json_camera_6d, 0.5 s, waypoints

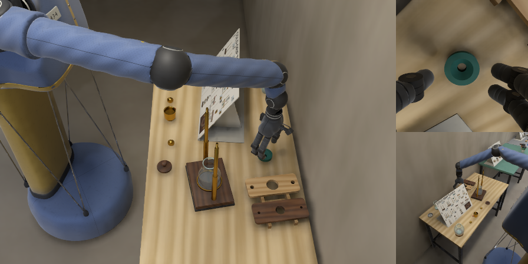R 269 56 1740, -1 65 76, -66 56 -49, 72, tips 0 -48 176, 15 46 178, -15 47 178. Base. Camera 1421, 1 -66 -75
{"arm": {"position": [0.269, 0.056, 1.740], "rotation": [0.748, 0.506, -0.429, -0.663, 0.564, -0.491], "gripper": 0.072, "thumb": [0.000, -0.048, 0.176], "index": [0.015, 0.046, 0.178], "middle": [-0.015, 0.047, 0.178]}, "base": [0.000, 0.000, 0.000]}

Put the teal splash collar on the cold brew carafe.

{"arm": {"position": [0.269, 0.069, 1.756], "rotation": [0.748, 0.507, -0.428, -0.663, 0.564, -0.491], "gripper": 0.071, "thumb": [0.000, -0.045, 0.176], "index": [0.015, 0.044, 0.178], "middle": [-0.015, 0.044, 0.178]}, "base": [0.000, 0.000, 0.000]}
